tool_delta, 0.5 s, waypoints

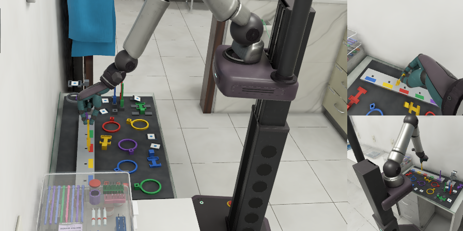R -211 827 1229, -1 95 -31, -100 -4 -9, 0, tips 15 37 125, 16 54 126, 7 45 65, -10 42 57, -22 41 52. Base. Camera 1812, 5 54 84, 100 -9 0

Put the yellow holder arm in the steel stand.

R531510532500500501501t501508498i501491497m500500500r500500500l501500501 B499500500
